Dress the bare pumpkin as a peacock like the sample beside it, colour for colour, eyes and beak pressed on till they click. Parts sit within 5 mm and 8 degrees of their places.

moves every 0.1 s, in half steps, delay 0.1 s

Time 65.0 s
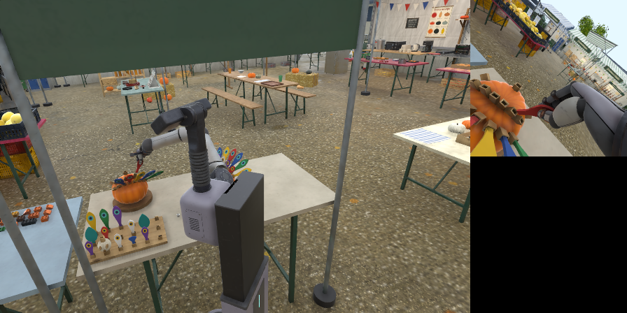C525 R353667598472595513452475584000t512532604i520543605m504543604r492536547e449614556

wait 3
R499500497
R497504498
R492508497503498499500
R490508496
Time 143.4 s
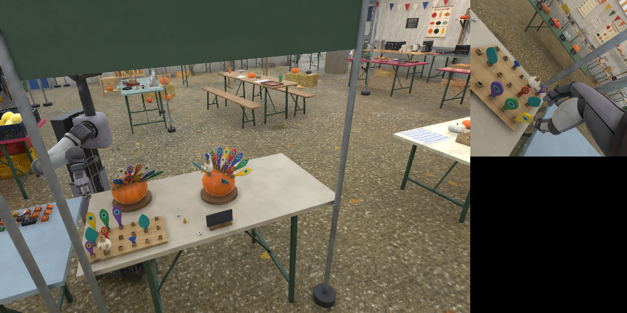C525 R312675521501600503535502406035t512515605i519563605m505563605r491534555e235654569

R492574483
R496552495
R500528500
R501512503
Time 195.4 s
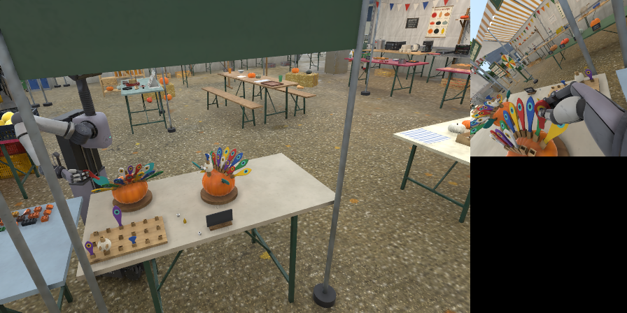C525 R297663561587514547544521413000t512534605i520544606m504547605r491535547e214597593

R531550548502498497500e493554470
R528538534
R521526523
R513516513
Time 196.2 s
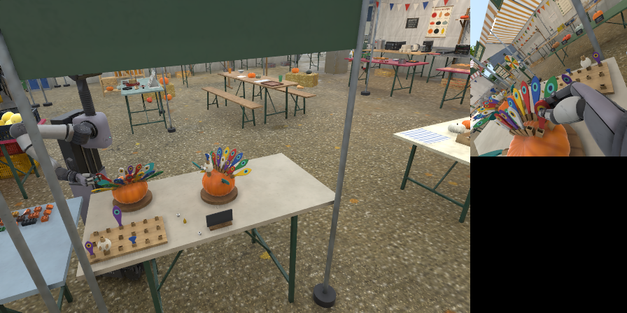C525 R304674573587510549546522414000t512534605i520544606m504547605r491535547e212609587

R503500502500502500500
hold
Rt507534480i494479489r500501500
hold
hold
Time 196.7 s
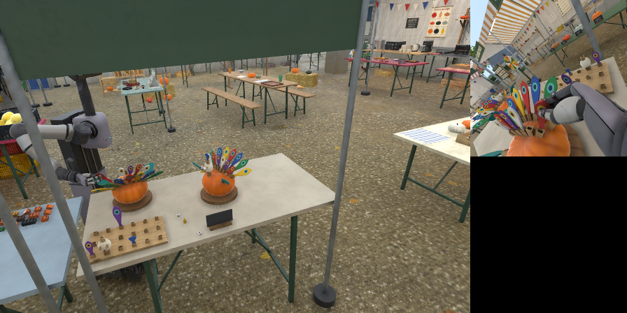C525 R304674573587510548545522414000t512534605i520544606m504547605r491536547e212610587

hold
hold
R503500499
hold
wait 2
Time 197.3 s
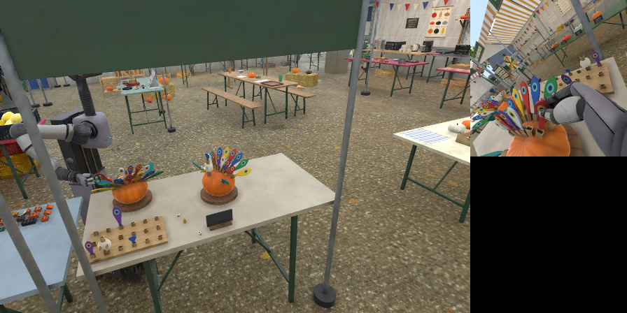C525 R304675573587510548545522413000t512534605i520544606m504546605r491536547e212610587

hold
R505500503503500502500
R507504507508504503500
R509508508511506505500
R509510508514508504500
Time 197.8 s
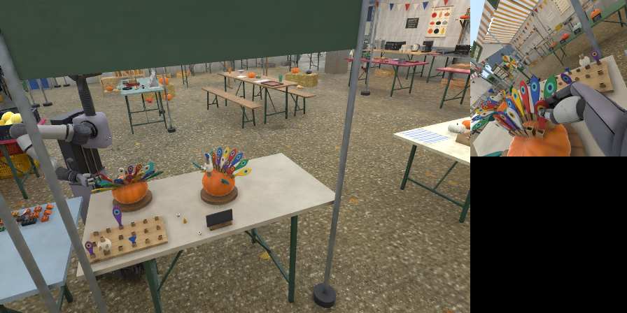C525 R305675573588509547543526414000t512534605i520544606m504546605r491536547e212610587

R509510508
R509510508
R511510509
R511508509
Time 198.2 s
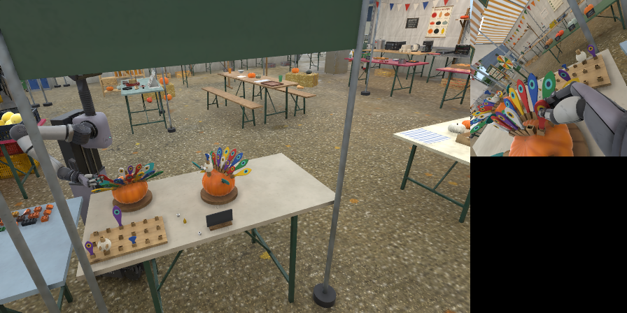C525 R306677574589508545541530414000t512534605i520544606m504546605r491536547e212612586

R509510508
R508510510
R509510508
R509508508
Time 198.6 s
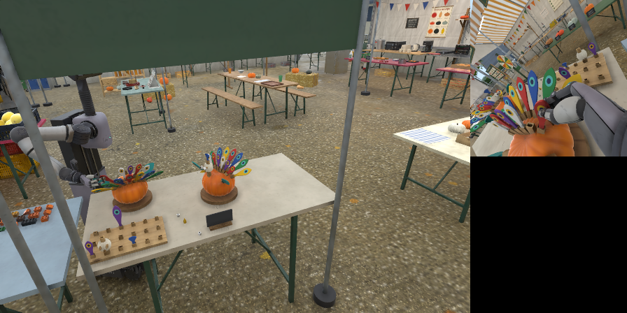C525 R308679575589508545541530414000t512534605i520544606m504546605r491536547e212614585

R508510510
R508510510
R509508508
R506504506
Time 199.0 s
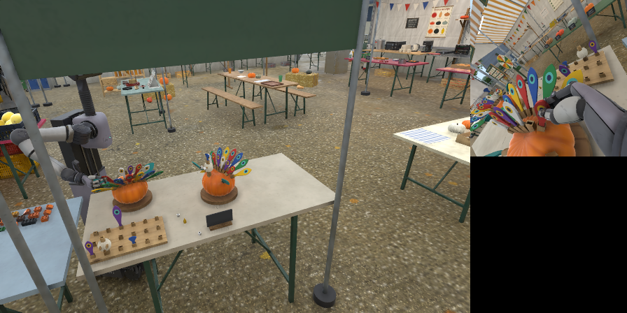C525 R309681576589508545541530414000t512534605i520544606m504546605r491536547e212617584

hold
hold
hold
Rt506531483i495480490m500487492
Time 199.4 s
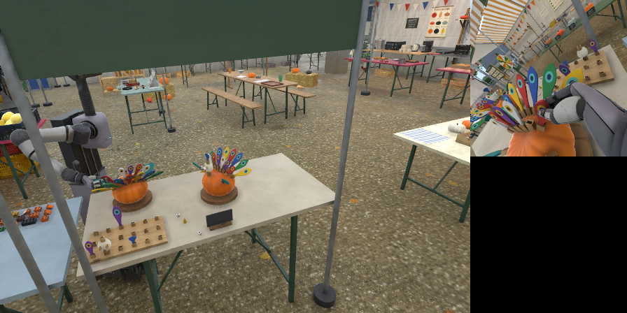C525 R309681577589508545541530414000t513534605i520544606m504546605r491536547e212617584

R503502502t502515494i498491496m500494497
Rt500499500i500501500m499500500
R503500502t500498500i500502500m499502500
R503498502t500498500i500503500m500503500
R502496501t500497500i500503500m500504500
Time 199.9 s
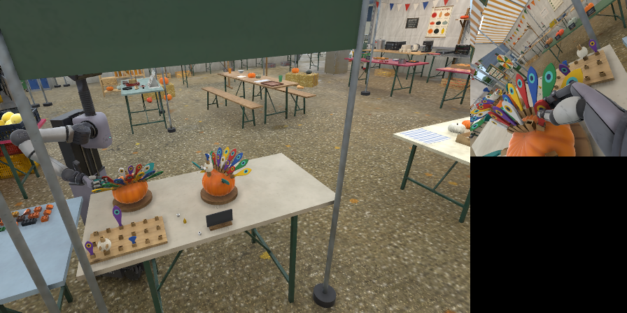C525 R309681577589508545541530414004t513531605i520547606m504548605r491536547e212617584

R499494497t500491499i499510499m500509500r500499503
R496492495t500488499i499513499m501511500r500499504e504486500
R492484490i500509499m501507500r500499504
R486474484t500495500r500499504
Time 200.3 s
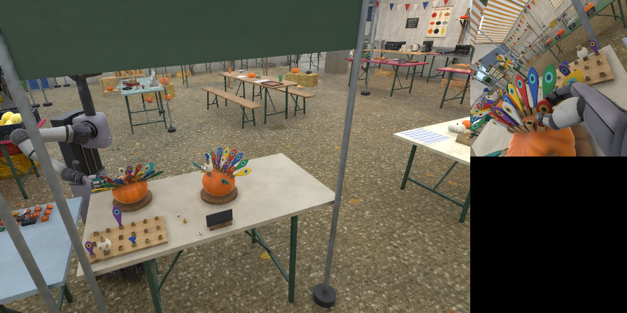C525 R309680576589508545541530414020t513524604i520555606m504557605r491535549e212616584

R476456475r500499504
R466440467r500499504
R468428468
R477424473e511420542
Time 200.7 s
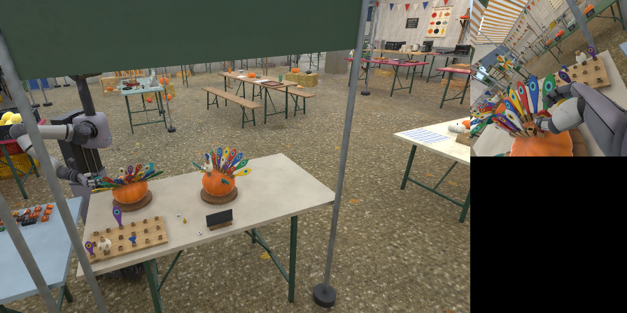C525 R304672571589508545541530414028t512519604i520559605m505559605r491534555e212605590

R486434484e532418528
R495450492e552422512
R501472498e542448501
Re525474497
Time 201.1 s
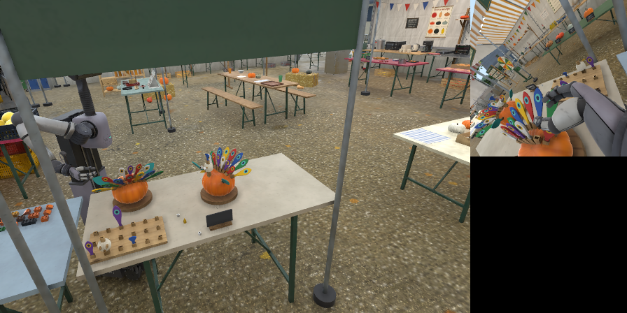C525 R301662568589509545541530414028t512519604i520559605m505559605r491534556e218592594

hold
hold
hold
B500499499
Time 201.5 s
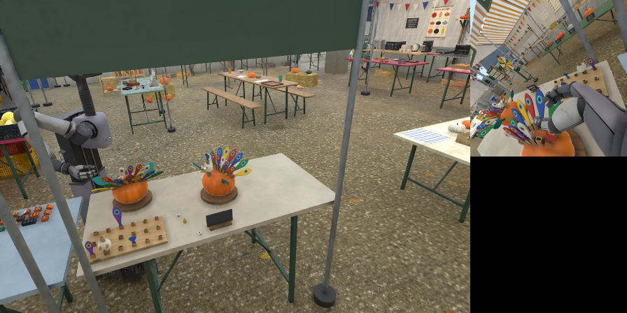C525 R301661568589508545541530414028t512519604i520559605m505559605r491534556e219591593

B501494490
B503484473
B505474455
B505467443
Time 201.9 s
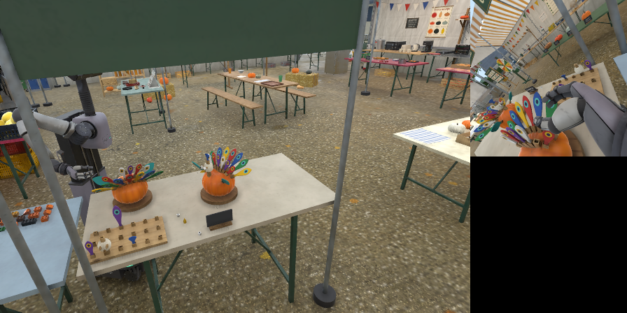C525 R298661564590508542538530412028t512519604i520559605m505559605r491534556e217591592

B505464440
B505466443
B505473454
R505496508 B503483470
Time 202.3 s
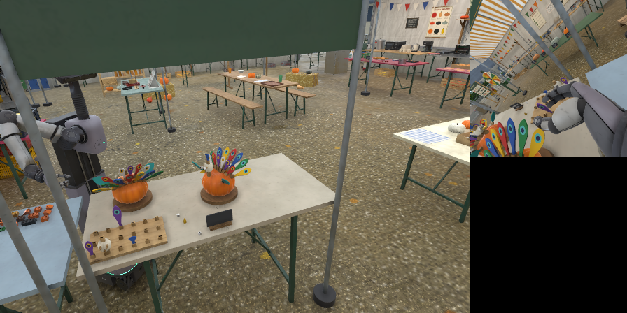C525 R277661542596508526522530407028t512519604i520559605m505559605r491534556e202591584

hold
hold
hold
hold
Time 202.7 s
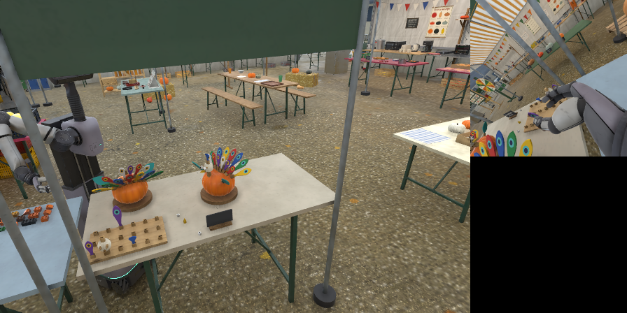C525 R270661537597508521517530406028t512519604i520559605m505559605r491534556e198591582

hold
hold
hold
hold
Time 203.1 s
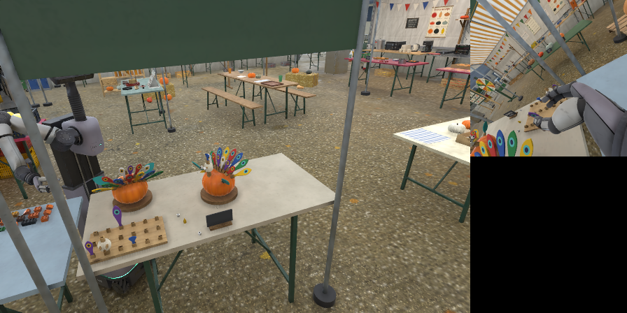C525 R271661537597508521518530406028t512519604i520559605m505559605r491534556e198591582

R503500502
R502512501e501514498
R503530499e501532498
R502548501e499550497
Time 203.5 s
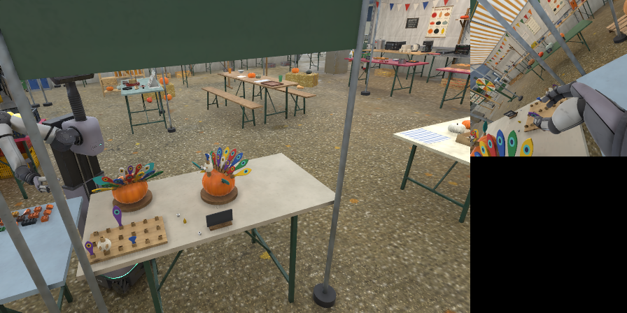C525 R271661537597508521517530406028t512519604i520559605m505559605r491534556e198592582

R502558501e498558496
R502560501e496560495
R503552502e499554497
R503536502e504540505
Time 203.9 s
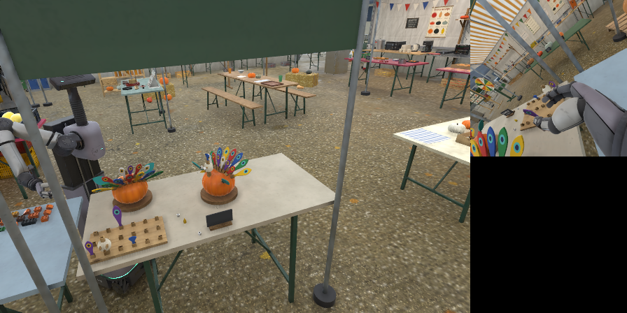C525 R270672537597508521517530406028t512519604i520559605m505559605r491534556e197603581

R503518502
hold
hold
hold
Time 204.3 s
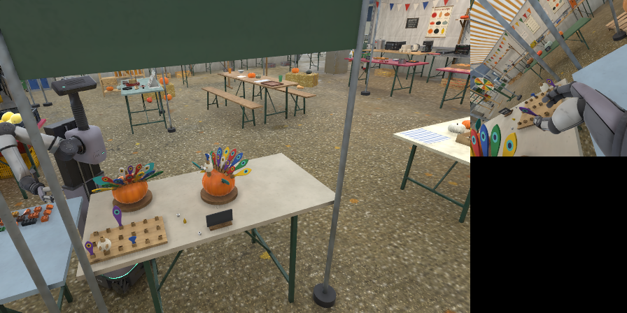C525 R271675537597508521518530406028t512519604i520559605m505559605r491534556e198606582

hold
R503492502500498500500t500497500i500504500m500504500e529476488
R504482505503496499500e576446465
R509478508506494499500t500497500e622428445
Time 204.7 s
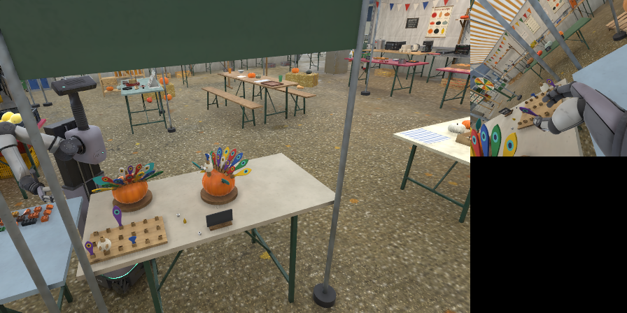C525 R270674537597508522519530407033t512517604i520562605m505562605r491534556e203602580

R519488515511486498500e601452448
R528502523517476496500e559486455
R538524533525462494500e526522448
R548544544532452494500e518544431
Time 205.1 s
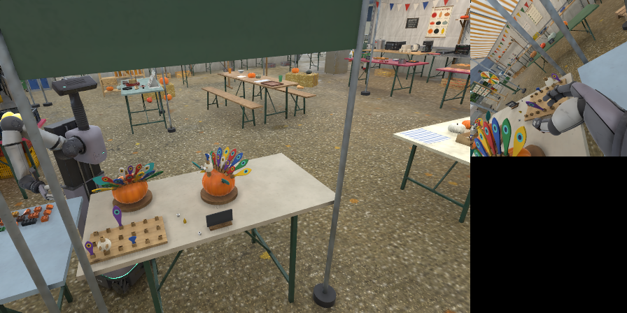C525 R274673540595505531528536411035t512516604i520563605m505563605r491534556e215596574

R559566552534442498500e523562415
R569580556532436506500e531574410
R575590554524432518500e537576415
R575594550513432527500e545572425
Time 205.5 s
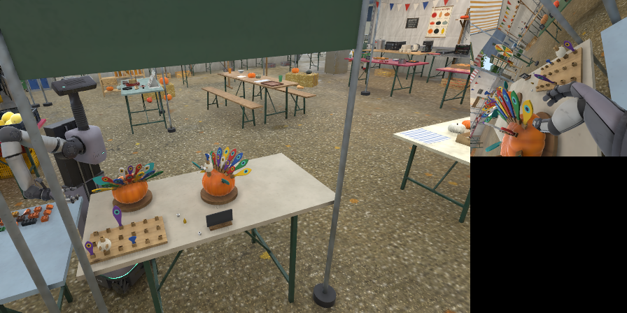C525 R283685550578495562555552435035t512516604i520563605m505563605r491534556e219605560

R574594533501436536500e555564435
R574592511488440542500e566558445
R570584483473448547500e576540458
R564574462464456546500e565534468
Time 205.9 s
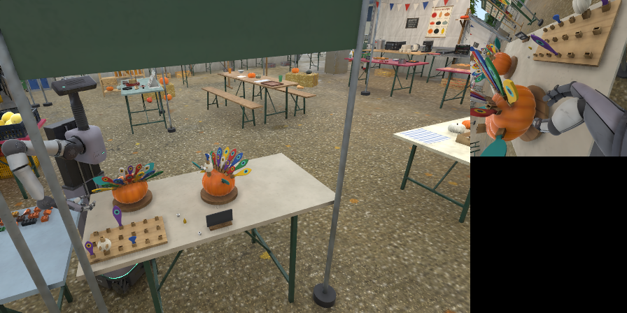C525 R295702555548509587563566459035t512516604i520563605m505563605r491534556e228617548

R549552456465470537500e511546479
R535530456468482527500e459566486
R526516459472490518500e436576493
R523514460473492516500e444580495
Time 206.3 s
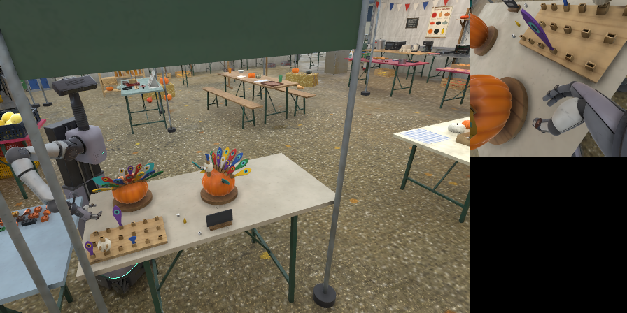C525 R303712547526536590555570456035t512516604i520563605m505563605r491534556e229629543

R523514460473492516500e467584493
R530504438463492521500e480586494
R538492410449492525500
R543474383436498526500
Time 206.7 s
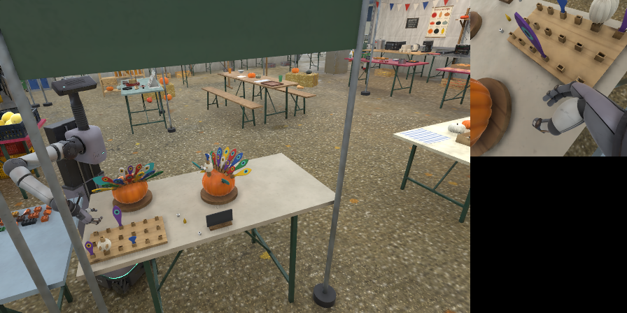C525 R306713539518552584552567447035t512516604i520563605m505563605r491534556e225640543

R547460369429502526500e541582488
R547446366428504523500e555556488
R546436368431504520500e565530487
R541430372433506517500e568506486
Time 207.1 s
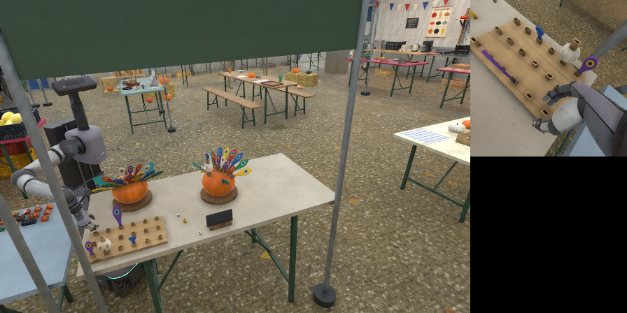C525 R314708516509582556543548424035t512516604i520563605m505563605r491534556e230655541

R537428374435506513500e567494488
R534434382438506513500e562488492
R531444392441506510500e557498496
R523470411452506508500e549504498
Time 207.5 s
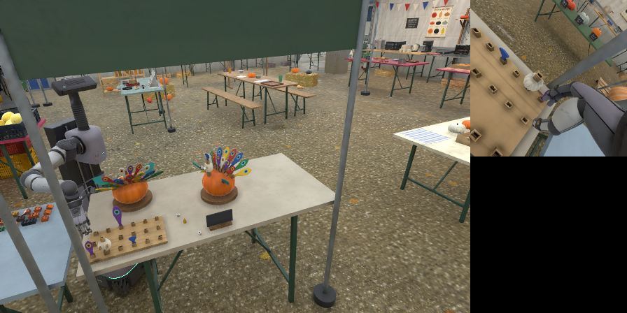C525 R321696493503597522537520409035t512516604i520563605m505563605r491534556e242655539

R517502432464504505500
R509526456476502504500
R505536477486500503500
R501528491
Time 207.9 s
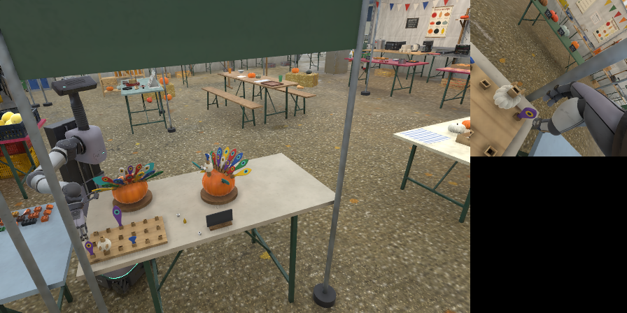C525 R324697480500600501534501406035t512516604i520563605m505563605r491534556e249657539

R498516499497500501500
hold
hold
hold
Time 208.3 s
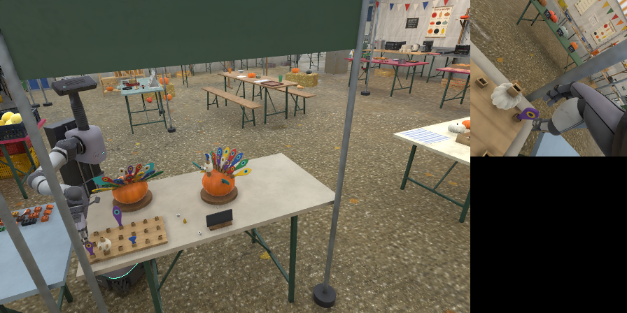C525 R324700480500600500534500406035t512516604i520563605m505563605r491534556e249657539

hold
hold
R498496503
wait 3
R500508504t500502500i500499500m500499500
R500522504t500505500i500495500m500496500
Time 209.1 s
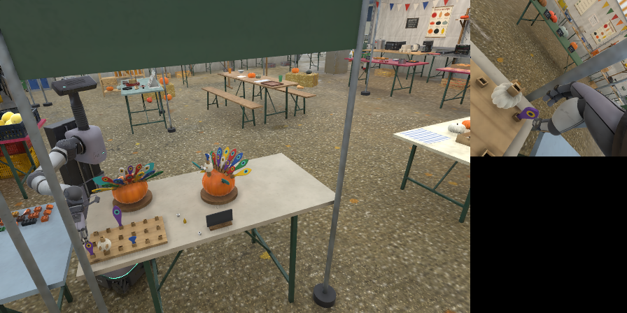C525 R324699480500600500534500406035t512516604i520563605m505563605r491534556e249657539

R498538503t500505500
R499546502t500504500i500495500m500496500
R499542502t500504500i500496500m500496500
R501532503t500504500i500496500m500496500
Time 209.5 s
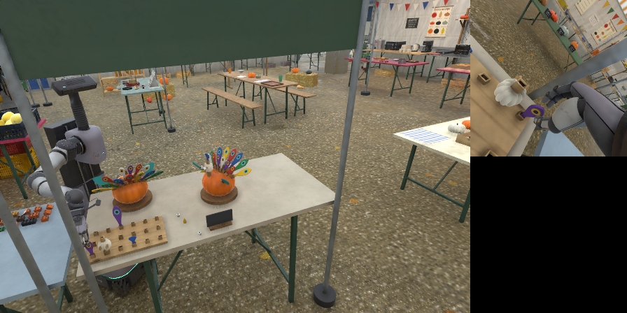C525 R323706480500600500534500406025t512521604i520558605m505559605r491534556e249659539

R501518503t500504500i500496500m500496500
Rt500504500i500495500m500496500
Rt500504500i500495500m500496500
Rt500504500i500495500m501496500
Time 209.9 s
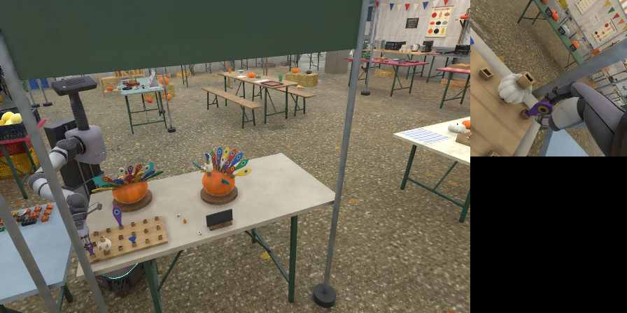C525 R323709480500600500534500406015t513526604i520552605m505554605r491534556e249659539

Rt500504500i500495500m501496500
Rt500504500i500495500m500496500
Rt500504500i500495500m500495500
Rt500504500i500495500m500495500
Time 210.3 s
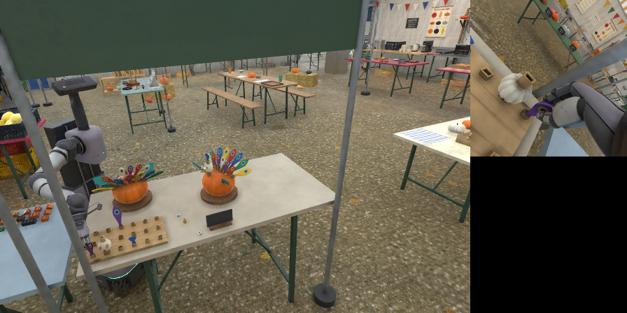C525 R323709480500600500534500406005t513530604i520546606m505549605r491534556e249659539

Rt500499500i499499500m500495500
Rt500507498i498496499m500498499
Rt502520492i497490496m499493496r500500498
R501496503t504532483i496485492m499488492
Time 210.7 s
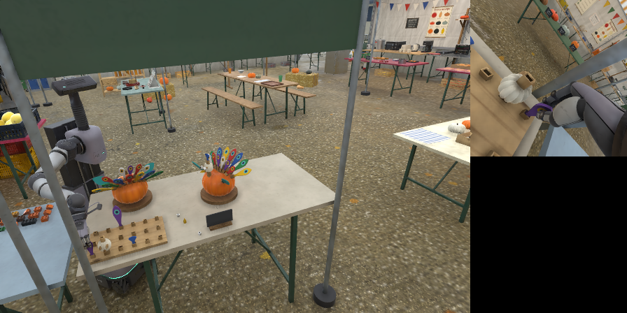C525 R323709480500600500534500406002t512531605i520545606m506546605r491534556e249659539

R500482504t505533481i496483491m498486491r500500497
R500464504m500485491
R498436506499498502500r500500498
R498412511502492504500r500500498
